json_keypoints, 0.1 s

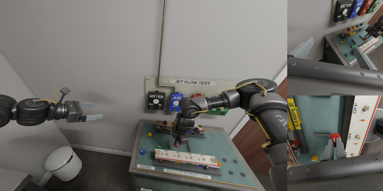R 451 -267 134, 1 0 -100, -100 -1 -1, 9. L 535 181 386, 48 -73 -49, -83 -56 1, 110. Base. Camera 139 -12 717, 83 -11 -55, -14 -99 0
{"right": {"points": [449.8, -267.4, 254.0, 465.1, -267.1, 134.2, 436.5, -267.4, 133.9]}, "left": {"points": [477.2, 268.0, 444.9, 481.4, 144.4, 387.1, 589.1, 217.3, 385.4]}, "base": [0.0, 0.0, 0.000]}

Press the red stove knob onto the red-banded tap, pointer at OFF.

{"right": {"points": [437.8, -245.0, 269.9, 446.6, -239.6, 149.9, 428.5, -249.1, 149.9]}, "left": {"points": [477.1, 268.1, 445.3, 481.3, 144.5, 387.5, 589.0, 217.4, 385.8]}, "base": [0.1, 0.0, 0.000]}
